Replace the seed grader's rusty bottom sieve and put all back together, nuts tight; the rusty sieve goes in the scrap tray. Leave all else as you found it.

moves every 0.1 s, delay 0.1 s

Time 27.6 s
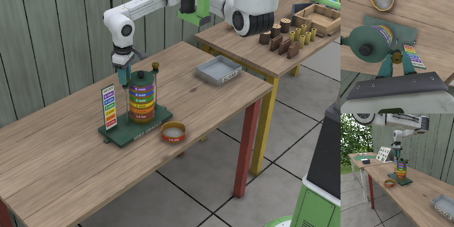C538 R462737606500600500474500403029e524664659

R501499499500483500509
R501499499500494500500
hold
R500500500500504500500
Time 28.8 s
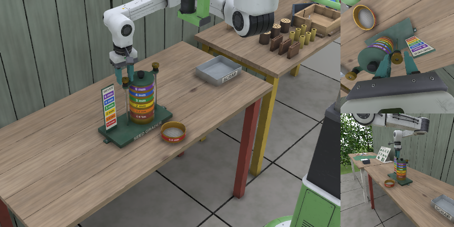C538 R463737606500600500410500457038e525667659

R500499500500556500500
R500499500500556500500e503510500
R500500500500555500500
R500500500500555500500
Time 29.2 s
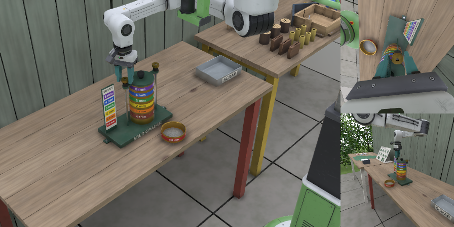C538 R463737606500600500408500539038e526670659

R501500500501556500500
R500499500501556500500
R500499499500555500500
R500500500500555500500e502512498
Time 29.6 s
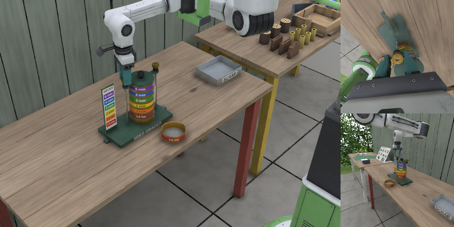C538 R463737606500600500467500594038e526673659

R500500500500556500500
R500500500500556500500
R501500500500555500500
R500499500501555500500
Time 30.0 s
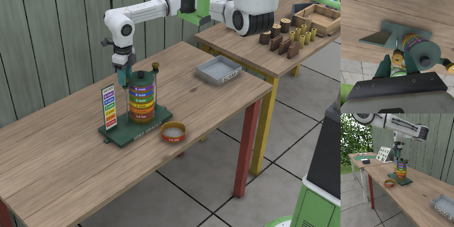C538 R463737606500600500548500588038e527678658

R500500499500556500500e501514496
R500500499500556500500
R501500500500556500500
R500499500500554500500
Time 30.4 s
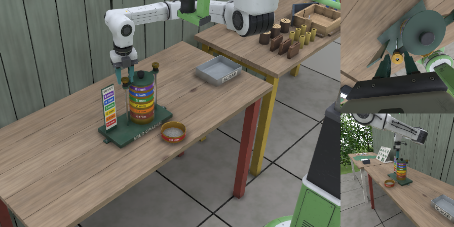C538 R463738606500600500597500524038e528683657

R500500500500544500500
R500500500500532500479
R500500500500518500500
R500499500500507500500
